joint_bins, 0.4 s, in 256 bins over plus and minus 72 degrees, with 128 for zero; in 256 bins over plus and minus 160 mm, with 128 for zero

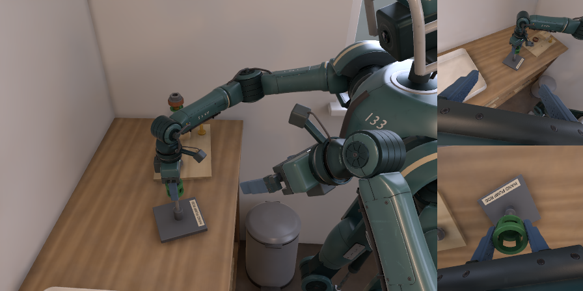R joints 75 21 -79 67 -105 90 -137, 564 -123 134, 0 -1 -100, -3 100 -1, 49. L joints 63 69 -14 141 -77 82 19, 336 178 448, 54 -56 -63, -76 -64 -9, 110. Torso joints 448. Base. Camera 417 690 905, 2 -79 -61, -100 1 -4

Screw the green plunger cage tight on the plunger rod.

126 128 131 128 126 130 178 96 128 128 128 128 128 128 128 255 128 128 128 128
